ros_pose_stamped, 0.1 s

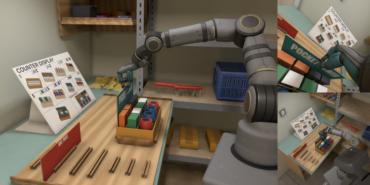R 553 -56 181, 2 0 -100, 99 13 2, 0, tips 12 32 105, 14 43 105, 5 37 56. Base. Camera 77 688 461, 46 -83 -32, -87 -49 1
pose: {position: {x: 0.5531, y: -0.0556, z: 0.1808}, orientation: {x: 0.659, y: 0.752, z: 0.005, w: 0.007}}
gripper: {position: 0.0000}
thumb: {thumb_x: 0.0124, thumb_y: 0.0321, thumb_z: 0.1048}
index: {index_x: 0.0139, index_y: 0.0431, index_z: 0.1054}
middle: {middle_x: 0.0050, middle_y: 0.0371, middle_z: 0.0557}
base: {forward: 0.0000, left: 0.0000, turn_left: 0.000}

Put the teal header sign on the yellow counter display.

pose: {position: {x: 0.5530, y: -0.0553, z: 0.1686}, orientation: {x: 0.659, y: 0.752, z: 0.005, w: 0.007}}
thumb: {thumb_x: 0.0139, thumb_y: 0.0402, thumb_z: 0.1023}
index: {index_x: 0.0149, index_y: 0.0381, index_z: 0.1034}
middle: {middle_x: 0.0050, middle_y: 0.0371, middle_z: 0.0556}
